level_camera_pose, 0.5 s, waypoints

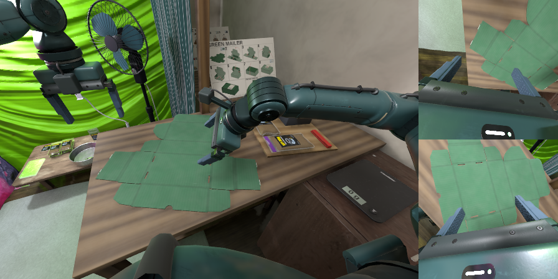R -8 297 328, -52 78 34, 13 -31 94, 110. L -293 224 350, 0 100 0, 97 0 25, 110. Base. Head -14 41. Camera 432, 0 66 75, 100 0 0
R498574332448578534513469594110 L427556338500600500597500525110 B500500500 E500500

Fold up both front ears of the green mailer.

R518582309497600502508499600110
